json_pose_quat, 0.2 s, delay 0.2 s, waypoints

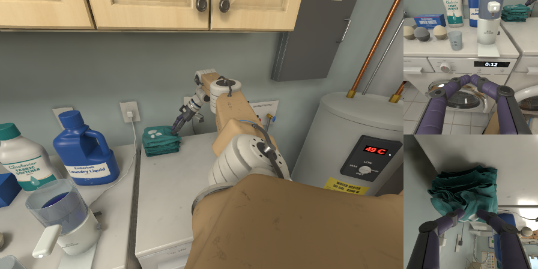R 362 -712 106, 62 19 -76, -35 94 -5, 21, tips 0 -19 146, 0 18 147. L 338 32 61, 54 -73 -41, -81 -59 0, 0, tips 0 7 145, 0 -7 146. Base. Head -75 32. Camera 47 -89 500, 23 -82 -52, -96 -27 0
{"right": {"position": [0.362, -0.712, 0.106], "rotation": [0.342, -0.175, 0.922, 0.037], "gripper": 0.021, "thumb": [0.000, -0.019, 0.146], "index": [0.000, 0.018, 0.147]}, "left": {"position": [0.338, 0.032, 0.061], "rotation": [0.245, 0.750, -0.379, 0.483], "gripper": 0.000, "thumb": [0.000, 0.007, 0.145], "index": [0.000, -0.007, 0.146]}, "base": [0.000, 0.000, 0.000], "head": [-1.302, 0.550]}

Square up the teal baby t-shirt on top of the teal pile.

{"right": {"position": [0.360, -0.714, 0.113], "rotation": [0.342, -0.175, 0.923, 0.038], "gripper": 0.020}, "left": {"position": [0.338, 0.031, 0.061], "rotation": [0.242, 0.750, -0.379, 0.484], "thumb": [0.000, 0.004, 0.144], "index": [0.000, -0.003, 0.144]}}
